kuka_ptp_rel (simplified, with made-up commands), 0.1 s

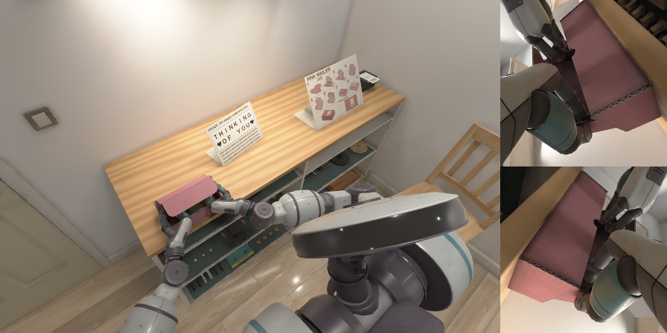R joints 65 38 -65 122 -41 -41 -4, 729 8 959, 99 -14 8, 13 99 10, 0, tips 20 42 152, 28 59 153, 6 62 153. L joints 53 62 -49 124 -57 -26 24, 729 213 966, 98 16 9, -15 98 -10, 0, tips 20 -45 152, 27 -62 153, 6 -66 152. Torso joints 414. Base. Camera 97 266 1839, 53 -39 -75, -60 -80 -1

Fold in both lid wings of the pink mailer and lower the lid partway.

L: PTP_REL {A1 0.09, A2 -0.01, A3 -0.03, A4 0.00, A5 0.13, A6 0.00, A7 -0.09}
